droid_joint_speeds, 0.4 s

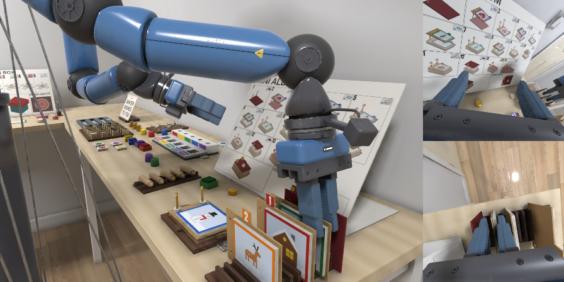R joints 1 47 35 -9 -74 -130, 710 -263 88, 13 -16 -98, -76 -65 0, 19. L joints -39 -9 112 -47 -56 -106, 517 38 185, 90 5 -42, 21 -91 35, 88. Torso joints 794. Base. Camera 632 -674 317, -18 95 -26, 98 18 -2

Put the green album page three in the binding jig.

[0.00, 0.00, 0.00, 0.00, 0.00, 0.00, 0.93, 0.00, 0.00, 0.00, 0.00, 0.00, 0.00, 0.07, 0.000, 0.000, 0.000, 0.000]
